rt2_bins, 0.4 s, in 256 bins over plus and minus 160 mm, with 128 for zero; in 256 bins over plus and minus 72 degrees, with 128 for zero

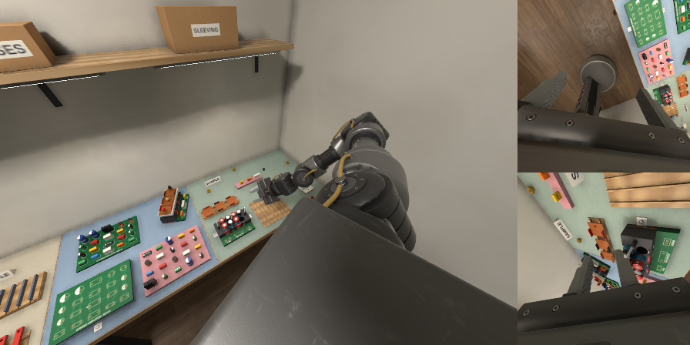R 438 -465 146, 67 17 -73, -73 34 -59, 35. L 420 289 559, 0 0 -100, 50 -87 0, 110. Base. Head -52 44. Camera 101 -66 806, 44 -57 -69, -79 -61 0

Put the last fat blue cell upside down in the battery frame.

0 111 85 114 74 132 164 174 128 128 128 128 128 128 0 128 128 128 128 128
